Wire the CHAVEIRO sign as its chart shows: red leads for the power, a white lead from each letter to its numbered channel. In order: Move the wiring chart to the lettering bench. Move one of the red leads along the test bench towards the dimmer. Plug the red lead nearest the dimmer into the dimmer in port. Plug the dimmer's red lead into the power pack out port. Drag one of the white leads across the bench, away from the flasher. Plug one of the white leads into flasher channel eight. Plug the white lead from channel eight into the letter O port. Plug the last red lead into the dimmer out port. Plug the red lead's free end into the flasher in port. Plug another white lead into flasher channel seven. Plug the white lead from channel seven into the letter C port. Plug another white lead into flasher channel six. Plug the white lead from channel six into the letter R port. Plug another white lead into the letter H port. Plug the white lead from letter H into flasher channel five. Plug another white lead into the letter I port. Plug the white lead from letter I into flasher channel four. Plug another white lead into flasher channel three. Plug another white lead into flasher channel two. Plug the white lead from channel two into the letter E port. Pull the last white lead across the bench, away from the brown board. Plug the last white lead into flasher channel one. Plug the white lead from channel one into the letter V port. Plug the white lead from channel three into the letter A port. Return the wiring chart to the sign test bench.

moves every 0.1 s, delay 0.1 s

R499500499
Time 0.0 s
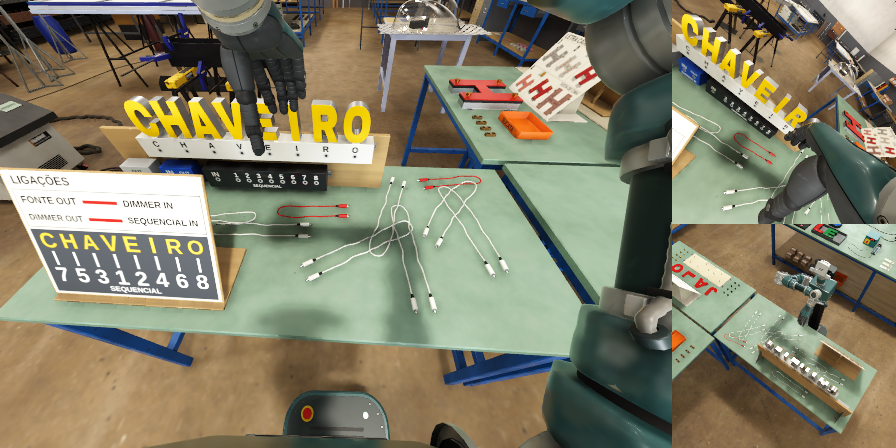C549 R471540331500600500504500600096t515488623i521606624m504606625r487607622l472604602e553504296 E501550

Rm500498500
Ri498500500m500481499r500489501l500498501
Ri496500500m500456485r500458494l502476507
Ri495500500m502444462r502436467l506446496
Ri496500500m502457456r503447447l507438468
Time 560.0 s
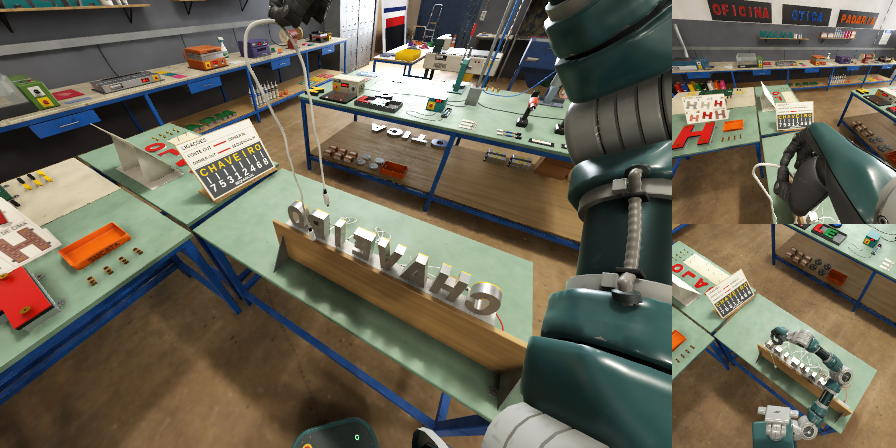C545 R478511343448583480459496591000t518537606i519551608m506544566r490542559l479541554e573526307 E489546

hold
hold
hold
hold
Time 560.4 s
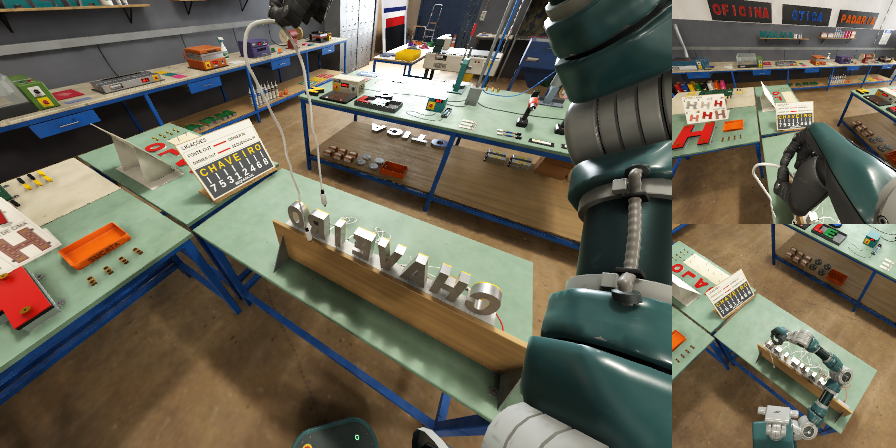C545 R478511343448583480459496591000t518537606i519551608m506544566r490542559l479541554e573526307 E489546

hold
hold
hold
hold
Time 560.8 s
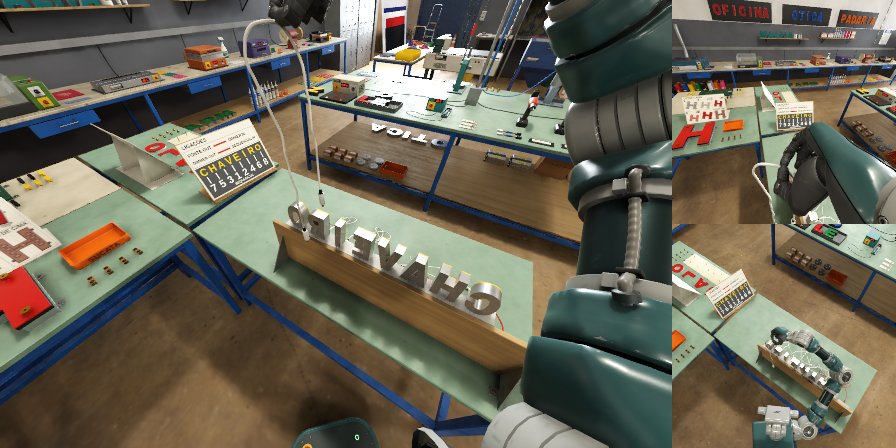C545 R478511343448583480459496591000t518537606i519551608m506544566r490542559l479541554e573526307 E489546

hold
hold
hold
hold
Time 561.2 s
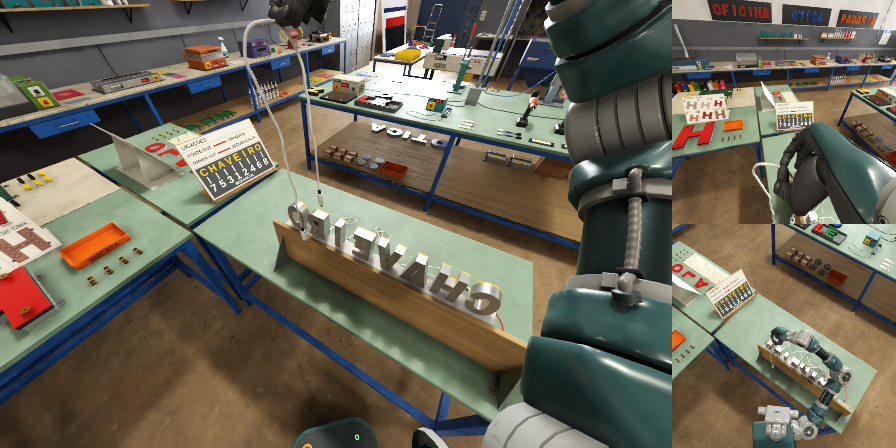C545 R478511343448583480459496591000t518537606i519551608m506544566r490542559l479541554e573526307 E489546

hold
B499499501
B495498504
B488496509
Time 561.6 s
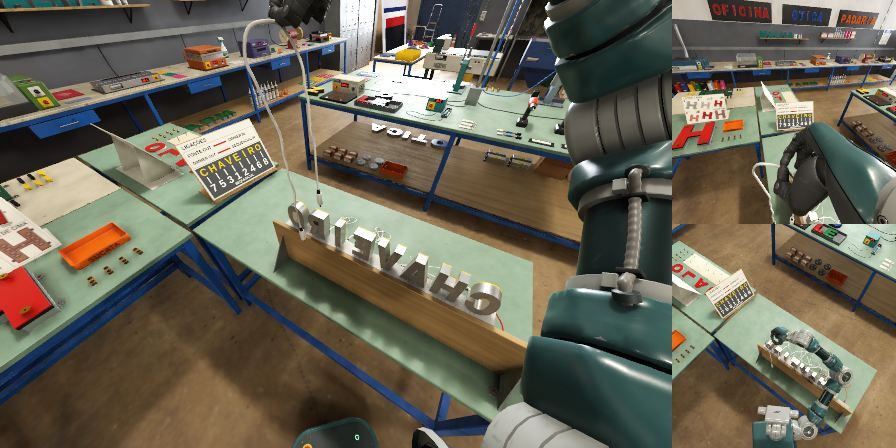C545 R478511343448583480459496591000t518537606i519551608m506544566r490542559l479541554e573526307 E489546

B481493514
B475490519
B470488523
B464486527
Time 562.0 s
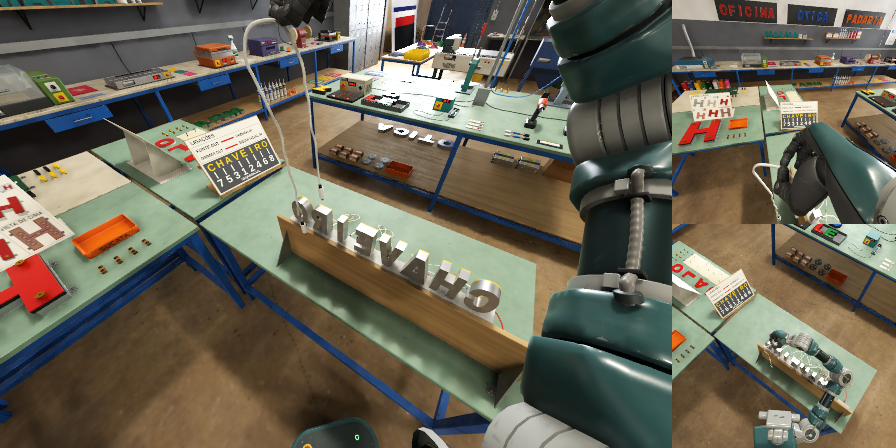C546 R478511342448583480459496591000t518537606i519551608m506544566r490542559l479541554e574525306 E489546

R498500500 B459484532
B455482536
B451480539
B446478542
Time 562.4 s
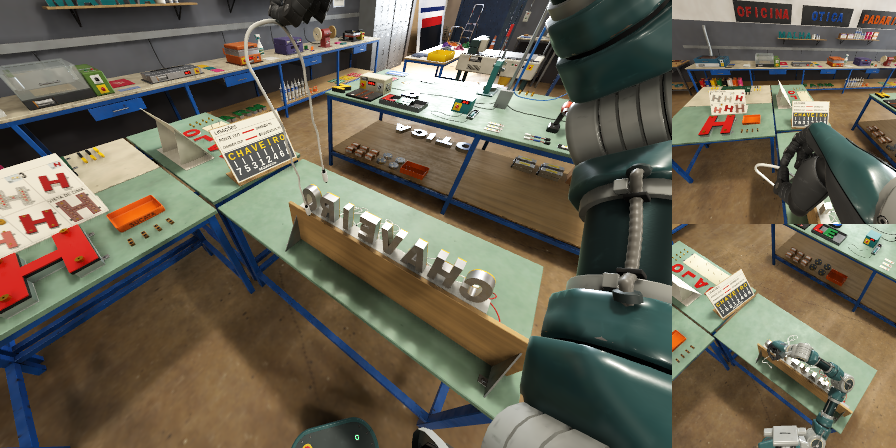C546 R478511343448583480459496591000t518537606i519551608m506544566r490542559l479541554e574526307 E489546

B442476545
B439475547
B437474549
B436473551
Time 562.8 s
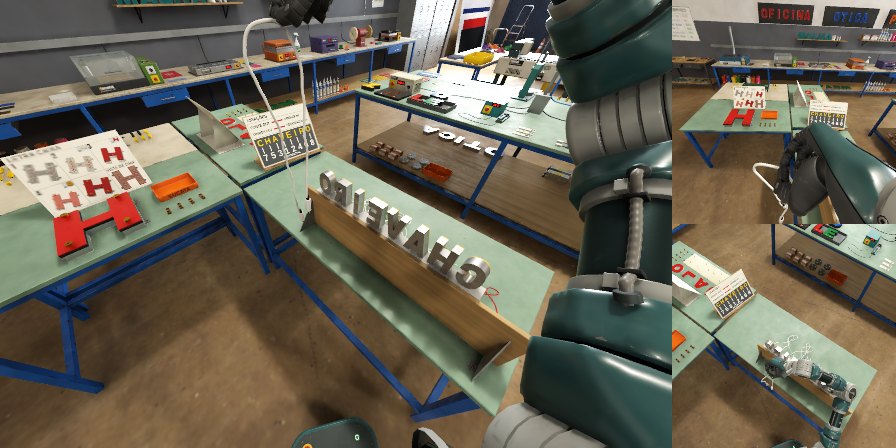C545 R478511343448583480459496591000t518537606i519551608m506544566r490542559l479541554e574526307 E489546

B434472552
B433471553
B432471553
B432472553
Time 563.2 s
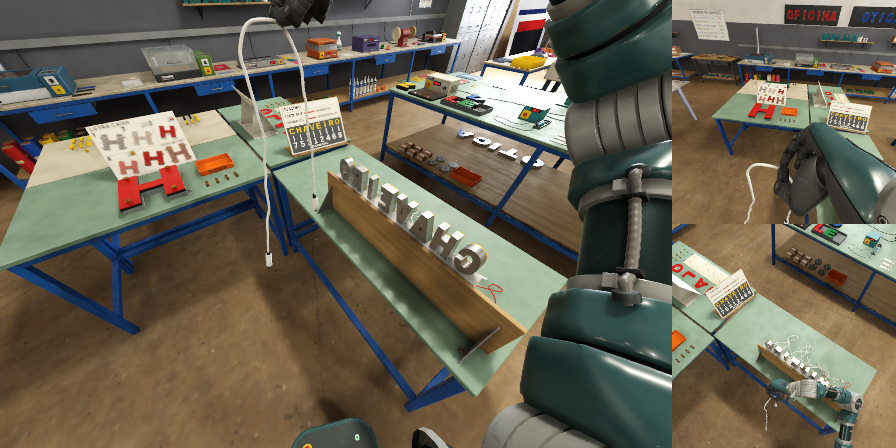C545 R478511343448583480459497591000t518537606i519551608m506544566r490542559l479541554e574526307 E489546

B433472552
B435472552
B437473550
B439475548
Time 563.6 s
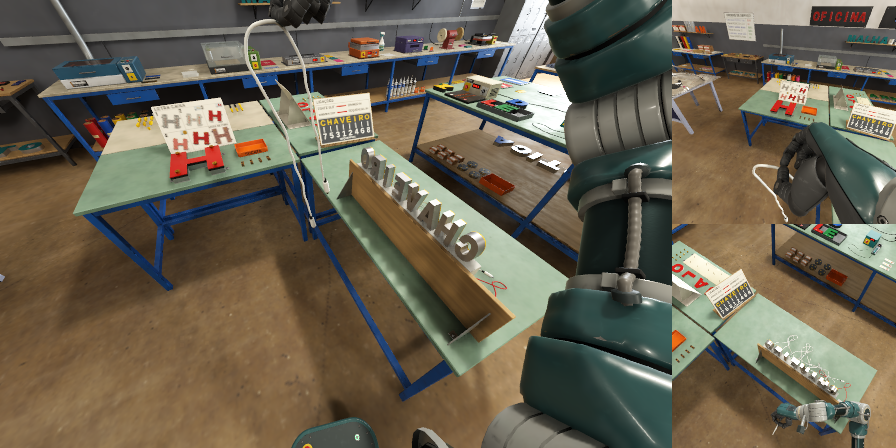C545 R478511343448583480459496591000t518537606i519551608m506544566r490542559l479541554e574526308 E489546

B441476546
B445477544
B449479540
B453481536
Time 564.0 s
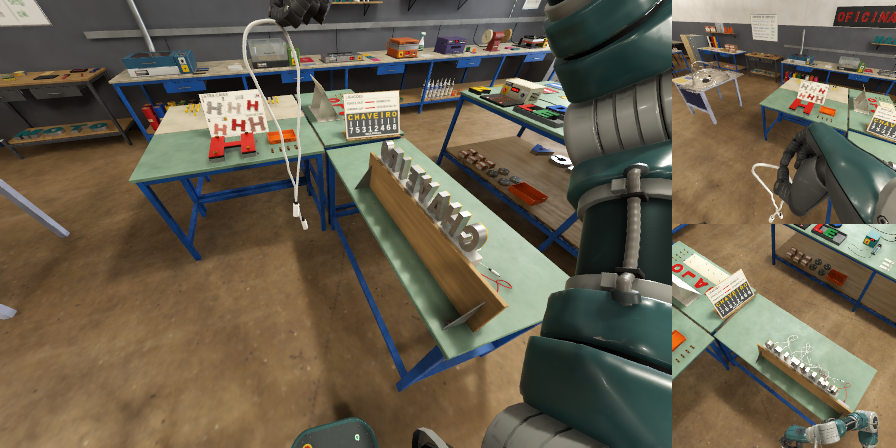C545 R478511343448583480459496591000t518537606i519551608m506544566r490542559l479541554e573526308 E489546

B457483533
B462485530
B468488525
B474490520
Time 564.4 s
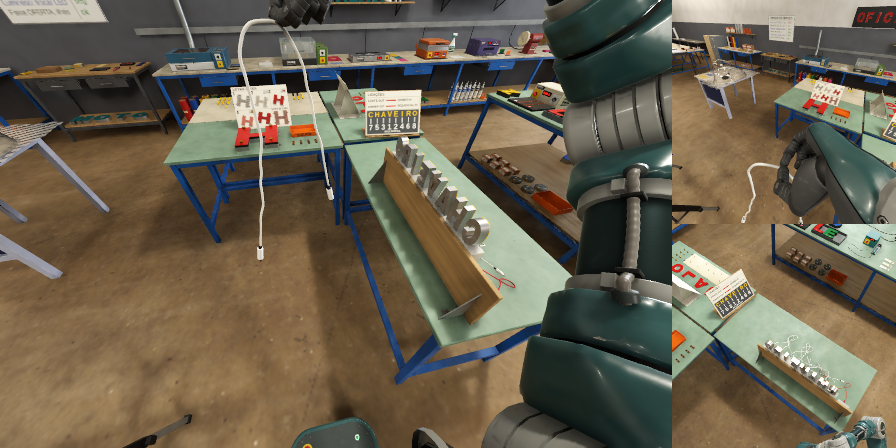C545 R478511343448583480459496591000t518537606i519551608m506544566r490542559l479541554e573526308 E489546

B480492516
B486495511
B492497506
hold
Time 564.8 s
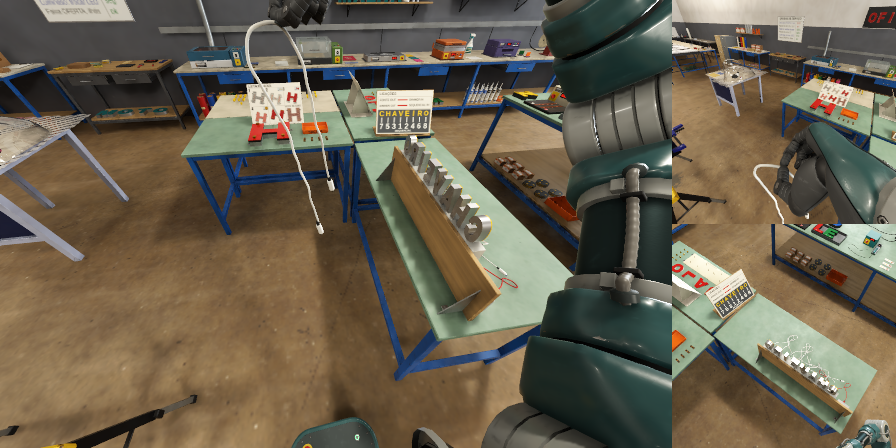C545 R478511344448583480459496591000t518537606i519551608m506544566r490542559l479541554e572526308 E489546

B499498501
B499496501
B497493501
B496490501
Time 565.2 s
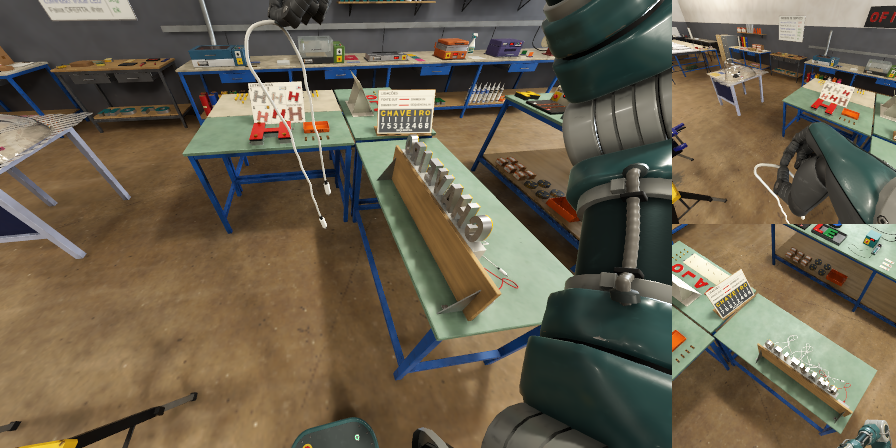C545 R478511343449583480459497591000t518537606i519551608m506544566r490542559l479541554e574526307 E489546

B495488501
B494485502
B494483502
B493481503
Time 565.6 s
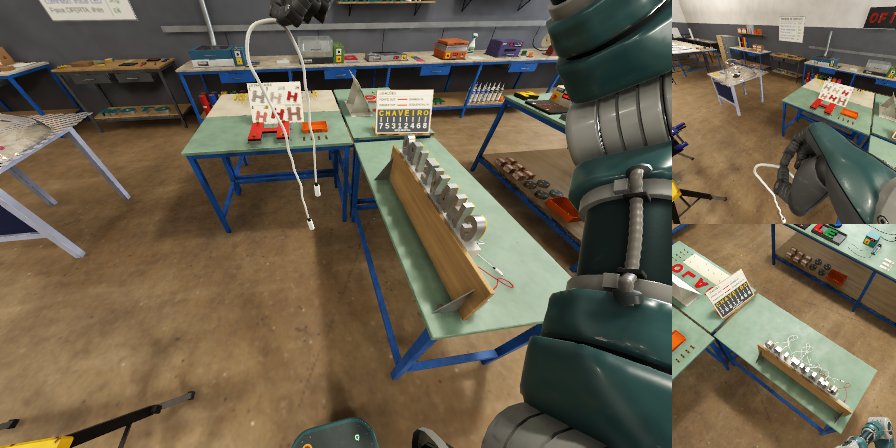C545 R478511343448583480459496591000t518537606i519551608m506544566r490542559l479541554e574526307 E489546

B492479503
B491476503
B490473503
B490471504
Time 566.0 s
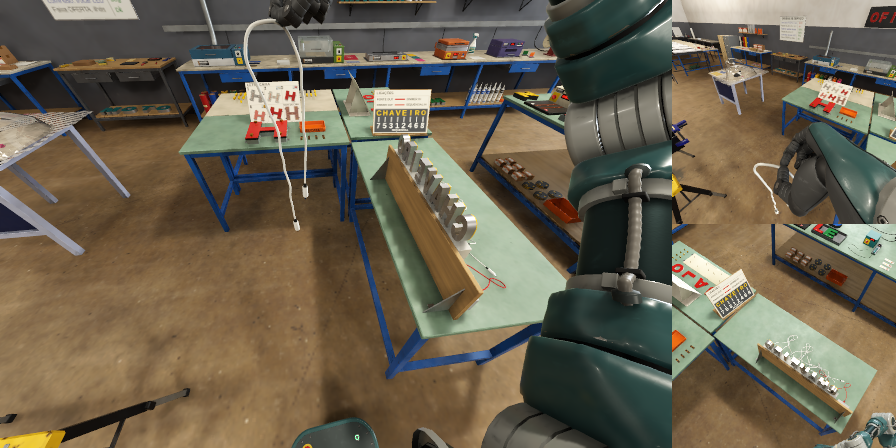C545 R478511343448583480459496591000t518537606i519551608m506544566r490542559l479541554e574526307 E489546

B489469504
B488467504
B487465505
B487464505
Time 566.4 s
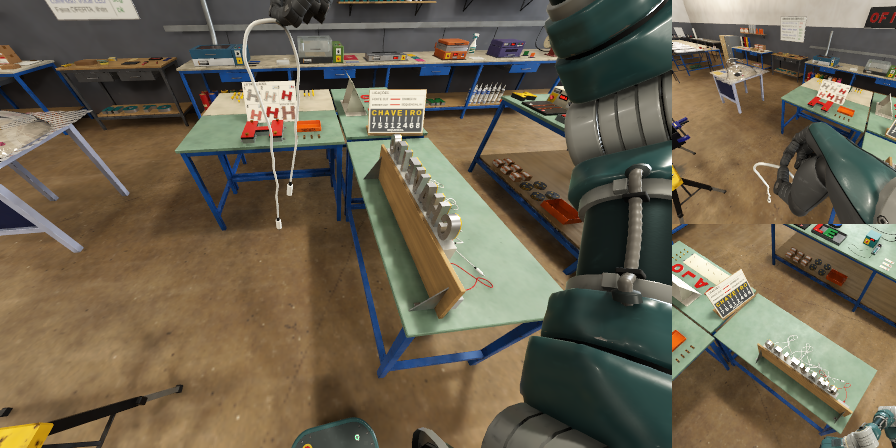C545 R478511343448583480459496591000t518537606i519551608m506544566r490542559l479541554e574526307 E489546

B486462505
B485460505
B484458506
B484456505
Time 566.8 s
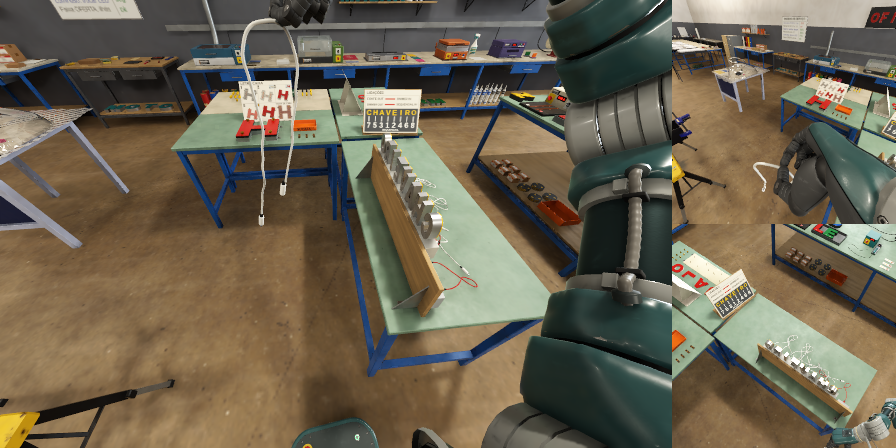C545 R478511343448583480459496591000t518537606i519551608m506544566r490542559l479541554e574526307 E489546

B484454506
B483453506
B482452506
B482451506
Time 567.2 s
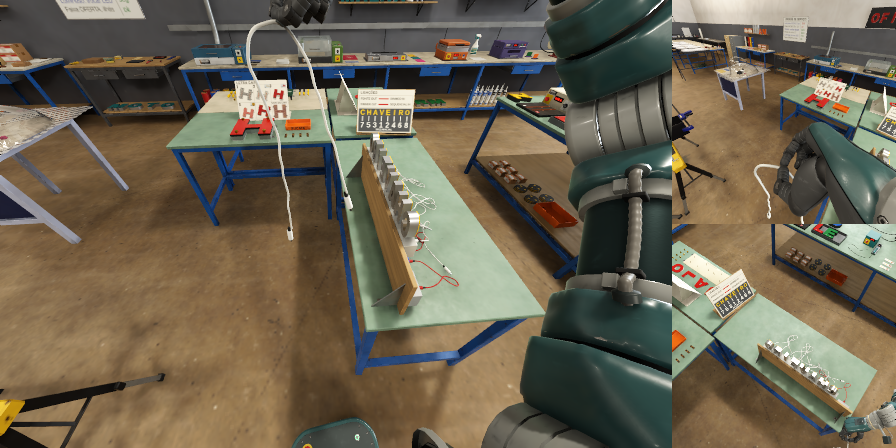C545 R478511343448583480459496591000t518537606i519551608m506544566r490542559l479541554e573526307 E489546

B482450507
B482449507
B481448507
B481447507
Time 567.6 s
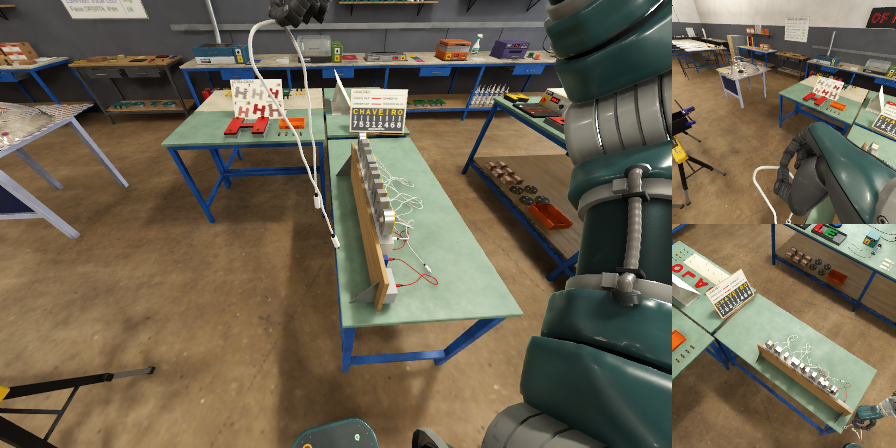C545 R478511343448583480459496591000t518537606i519551608m506544566r490542559l479541554e573526307 E489546

B480447507
B480446507
B480446507
B480445507
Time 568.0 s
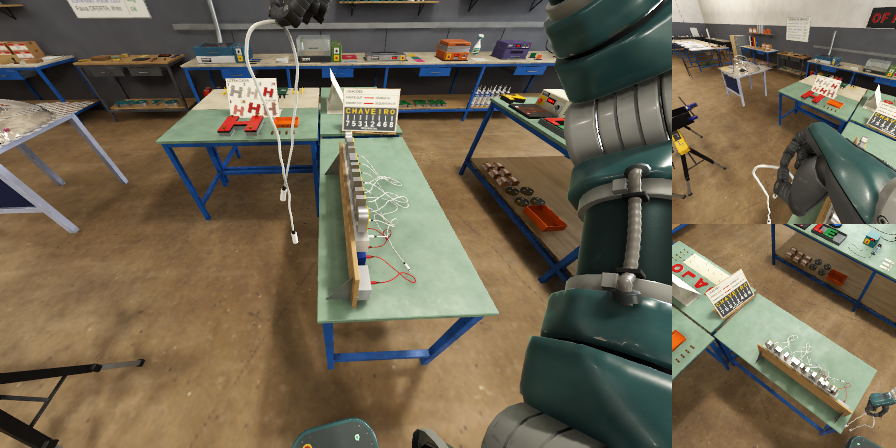C545 R478511343448583480459496591000t518537606i519551608m506544566r490542559l479541554e573526307 E489546

B480445507
B480445507
B480446507
B480446507
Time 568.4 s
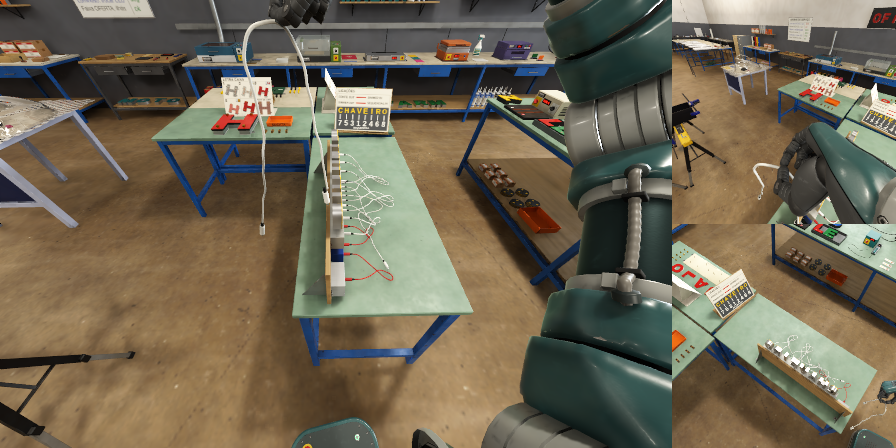C545 R478511343448583480459496591000t518537606i519551608m506544566r490542559l479541554e573526307 E489546

B481446507
B481446507
B481447507
B481447507
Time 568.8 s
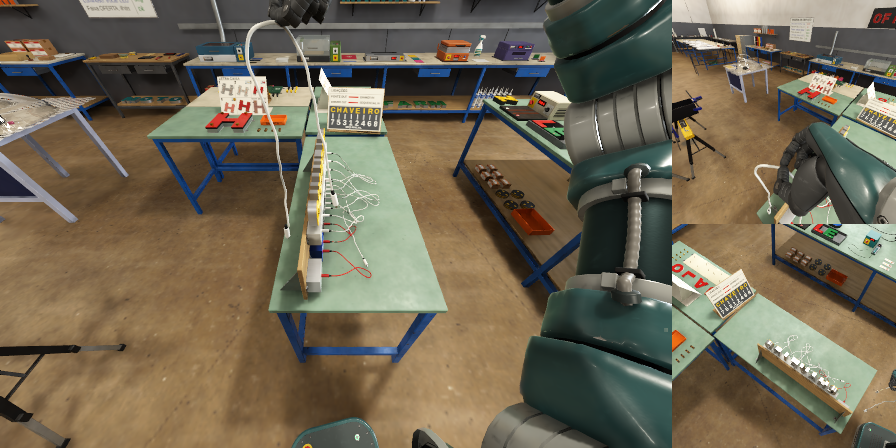C545 R478511343448583480459496591000t518537606i519551608m506544566r490542559l479541554e573526307 E489546

B481448507
B481449506
B482450506
B482451506
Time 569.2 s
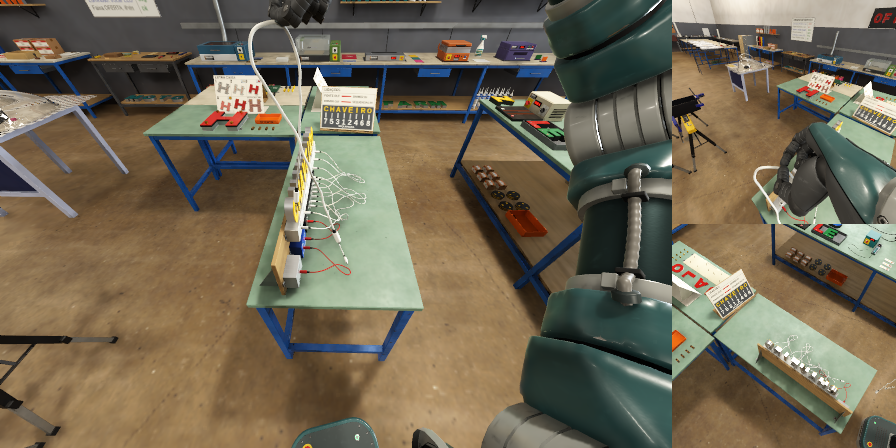C545 R478511343448583480459496591000t518537606i519551608m506544566r490542559l479541554e573526307 E489546

B483453507
B483454506
B484455506
B484457506
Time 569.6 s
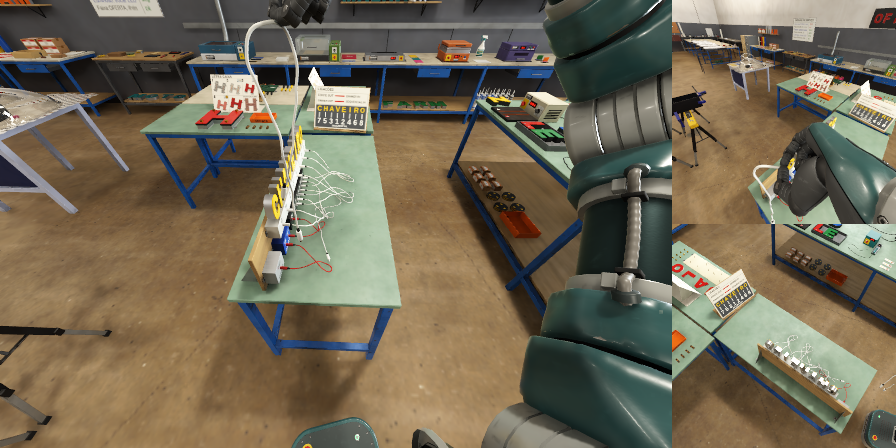C545 R478511343448583480459496591000t518537606i519551608m506544566r490542559l479541554e573526307 E489546

B485459505
B485460505
B486462505
B487464505
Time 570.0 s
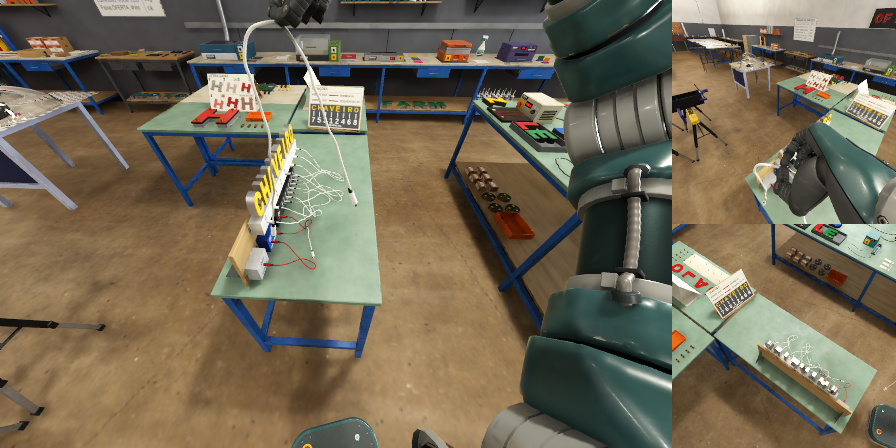C545 R478511343448583480459496591000t518537606i519551608m506544566r490542559l479541554e573526307 E489546

B488466504
B488468504
B489470504
B490472504
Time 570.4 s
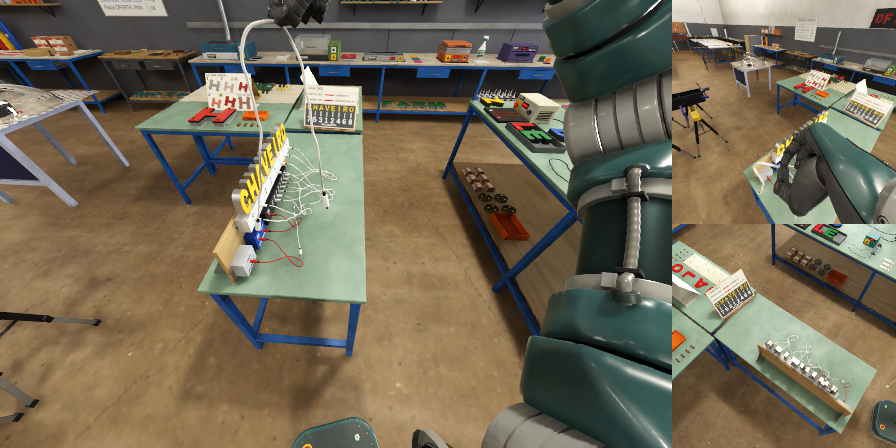C545 R478511343448583480459496591000t518537606i519551608m506544566r490542559l479541554e573525307 E489546

B490474503
B491476503
B492479503
B493482503
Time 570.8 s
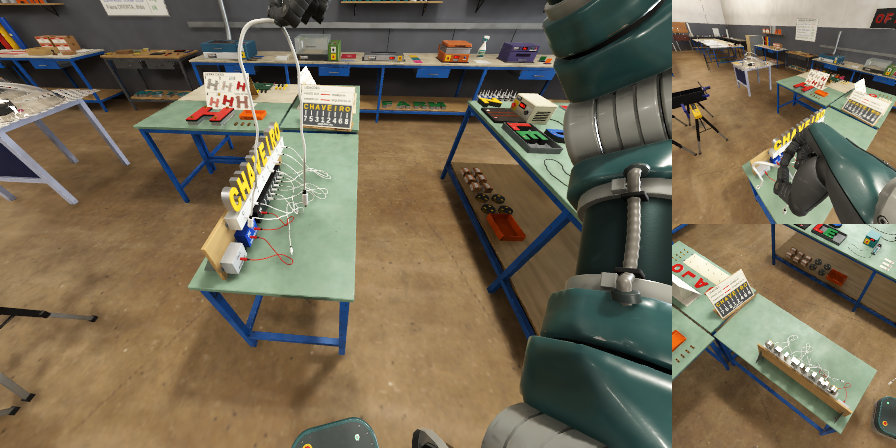C545 R478511343448583480459496591000t518537606i519551608m506544566r490542559l479541554e573525307 E489546

B494484502
B495486502
B496489501
B497491501
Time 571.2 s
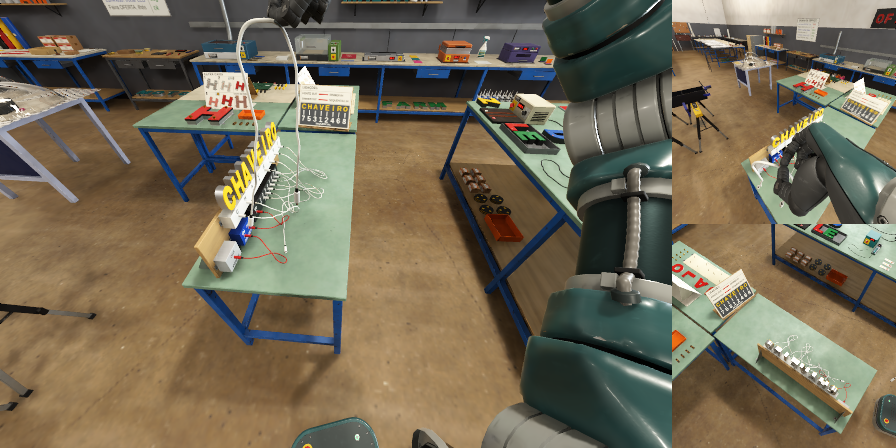C545 R477511343448583480459496591000t518537606i519551608m506544566r490542559l479541554e573525307 E489546

B498494501
B499496501
hold
B500497503
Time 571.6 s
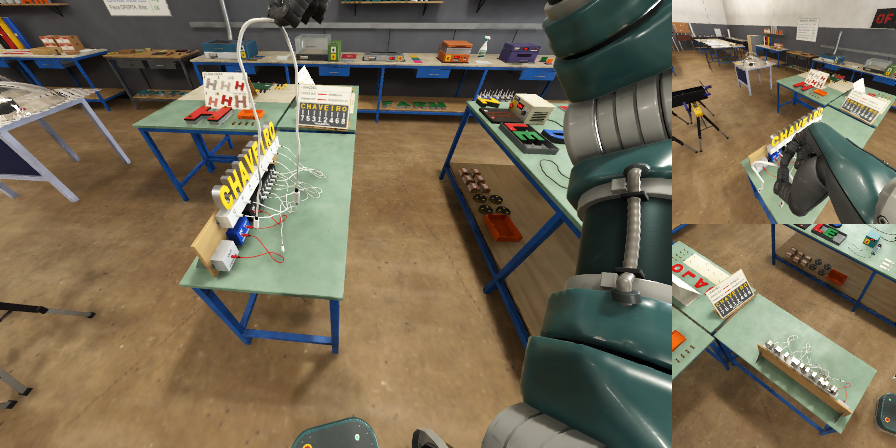C545 R478511343448583480459496591000t518537606i519551608m506544566r490542559l479541554e573525307 E489546

B501494508
B503489514
B504484520
B504480525
